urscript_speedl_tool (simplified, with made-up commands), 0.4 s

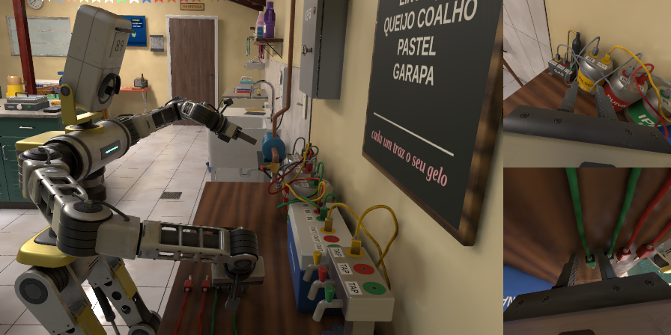R -29 536 797, -8 82 57, -99 0 -14, 35. L 3 299 1355, 81 48 34, 39 -1 -92, 32. Base. Camera 553, 1 28 96, 100 -2 0

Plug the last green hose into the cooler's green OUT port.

right: speedl(in_tool([-0.042, -0.002, 0.030, 0.00, 0.00, 0.00]), a=5)
right: rq_move(175)
left: speedl(in_tool([0.000, 0.000, 0.000, 0.00, 0.00, 0.00]), a=5)
left: rq_move(182)
set_base([0.000, 0.000, 0.000])
